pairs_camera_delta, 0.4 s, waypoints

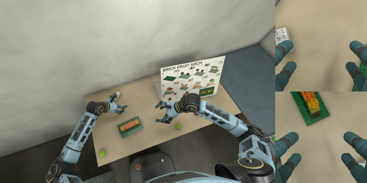R 129 131 778, -55 36 75, 2 -90 44, 63, tips 19 -40 131, 19 40 131, -19 40 131, -19 -40 131. L -122 83 889, 43 -2 90, 72 61 -33, 80, tips 19 48 131, 19 -48 131, -19 -48 131, -19 48 131. Base. Camera 1708, -3 -45 -89

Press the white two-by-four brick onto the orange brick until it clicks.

R: position x=+0 y=+0 z=+0 rotation rx=+0.0 ry=-0.1 rz=+0.0 grip=+1 thumb thumb_x=+0 thumb_y=+0 thumb_z=+0 index index_x=+0 index_y=+1 index_z=+0 middle middle_x=+0 middle_y=-1 middle_z=+0 ring ring_x=+0 ring_y=+0 ring_z=+0 | L: position x=-32 y=-81 z=+85 rotation rx=+2.7 ry=-6.7 rz=-16.3 thumb thumb_x=+0 thumb_y=+0 thumb_z=+0 index index_x=+0 index_y=+0 index_z=+0 middle middle_x=+0 middle_y=+0 middle_z=+0 ring ring_x=+0 ring_y=+0 ring_z=+0 | base forward=+0 left=+0 turn_left=+0.0
